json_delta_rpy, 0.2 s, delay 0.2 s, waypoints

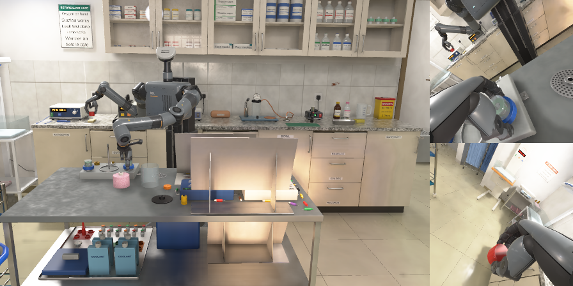R 87 -679 222, 0 1 -100, 45 -90 -1, 32, tips 17 21 123, 26 70 125, 6 69 125, -14 43 57. L 605 118 67, 0 0 -100, 78 63 0, 57, tips 16 -11 124, 27 -84 125, 6 -84 125, -14 -43 56. Base. Camera 2041 1393 656, -86 -45 -24, -46 89 2

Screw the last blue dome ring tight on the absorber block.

{"right": {"position": {"x": -0.2, "y": 1.3, "z": 1.1}, "rotation": {"roll": 0.1, "pitch": 0.0, "yaw": -0.5}, "grip": 0.18, "thumb": {"thumb_x": 0.6, "thumb_y": 13.9, "thumb_z": -3.0}, "index": {"index_x": -1.0, "index_y": -7.2, "index_z": -0.9}, "middle": {"middle_x": 0.0, "middle_y": -6.9, "middle_z": -1.8}, "ring": {"ring_x": 0.2, "ring_y": -0.6, "ring_z": -0.5}}, "left": {"position": {"x": -1.3, "y": 2.2, "z": 0.0}, "rotation": {"roll": 0.0, "pitch": 0.0, "yaw": 23.0}, "grip": 0.67, "thumb": {"thumb_x": 0.7, "thumb_y": 4.8, "thumb_z": 0.0}, "index": {"index_x": 0.0, "index_y": -2.0, "index_z": 0.0}, "middle": {"middle_x": 0.0, "middle_y": -2.3, "middle_z": 0.0}, "ring": {"ring_x": 0.0, "ring_y": 1.0, "ring_z": 5.0}}, "base": {"forward": 0.1, "left": 0.0, "turn_left": 0.0}}
